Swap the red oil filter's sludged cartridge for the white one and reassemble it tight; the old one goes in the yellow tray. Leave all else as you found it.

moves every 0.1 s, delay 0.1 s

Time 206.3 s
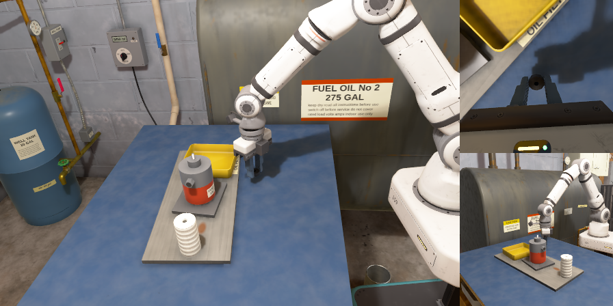C534 R501663464500600500571500571026e569542446

R500500500
hold
R500501500
R500507500
R500512500
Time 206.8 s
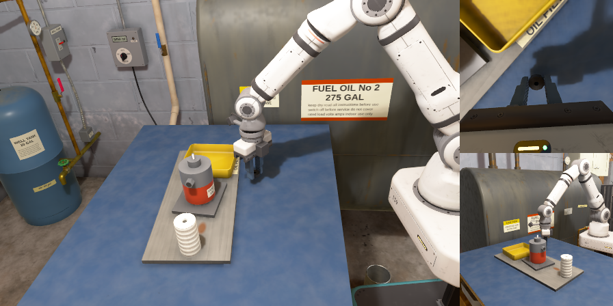C534 R501664464500600500571500570026e568543446

R500513500
R501510500
R501506500
hold
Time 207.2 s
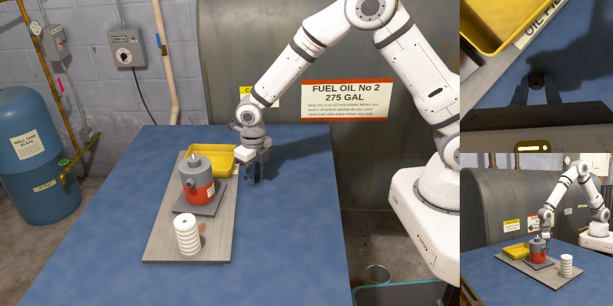C534 R501669464500600500571500570026e565545447

hold
R500502500500500499510
hold
R500501500500500500500
hold
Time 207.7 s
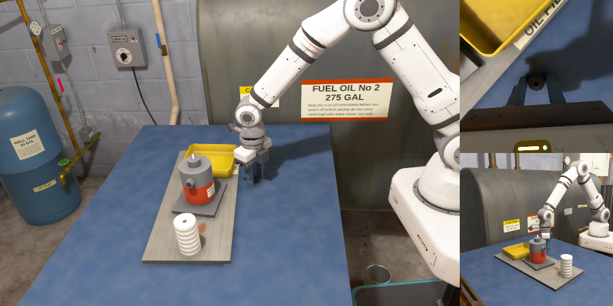C534 R501670464501600500571499570036e565545447

hold
hold
R499486500502499503521
R497471500505499506500
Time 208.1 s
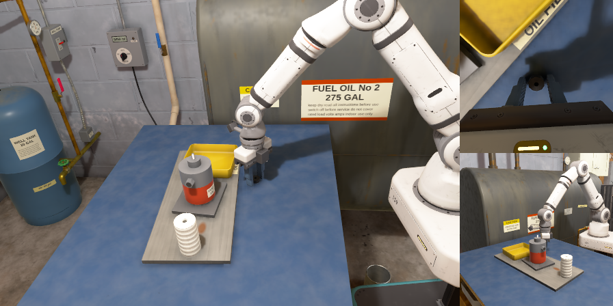C534 R501670464501600500571499570036e565545447

R494459499508498509500
R489453498510497511500
R483452495511496512500
R478454492512496512500
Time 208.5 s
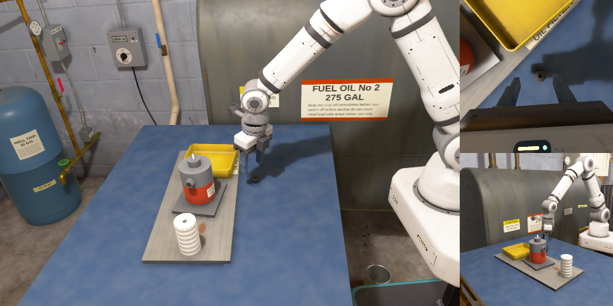C534 R498654464488599510569501573057e576537441

R472458489512497512500
R467461486511497513500
R463466483511496512500
R461470482510497511500
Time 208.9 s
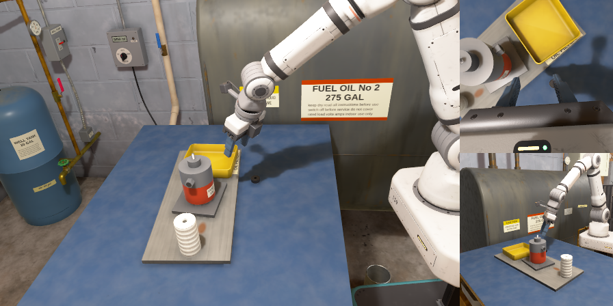C534 R487635459468591525565501576057e585533435

R458474480509497510500
R459477480509497510500
R465485484509497510500
R473491488509497510500
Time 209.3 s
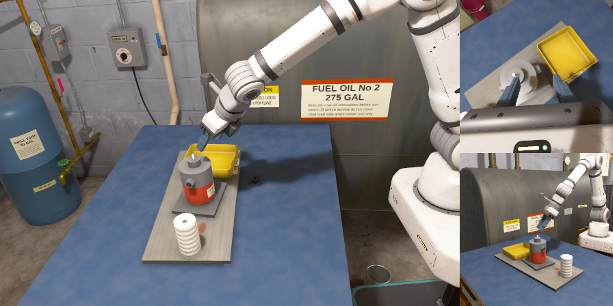C534 R469623450453581536561500579057e581534430

R483498493507498508500
R490502496505498507500
R495504498504498505500
R498504499503499504500
